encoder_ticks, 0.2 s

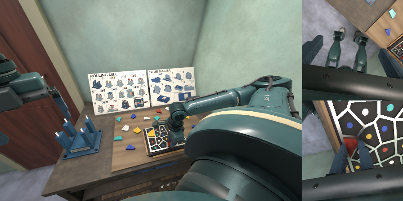R joints 33 93 -58 140 72 -72 -12, 256 -333 62, 1 0 -100, 89 -46 1, 23. L joints 112 21 -85 94 -68 101 -104, 414 44 336, 0 0 -100, 0 -100 0, 110. Torso joints 408. Base. Head -41 35. Camera 95 -57 533, 62 -54 -57, -66 -75 0
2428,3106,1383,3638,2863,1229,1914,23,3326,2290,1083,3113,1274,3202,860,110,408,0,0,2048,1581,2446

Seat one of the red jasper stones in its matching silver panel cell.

2414,3091,1370,3621,2841,1241,1914,0,3325,2285,1082,3106,1273,3203,857,110,407,0,0,2048,1582,2446
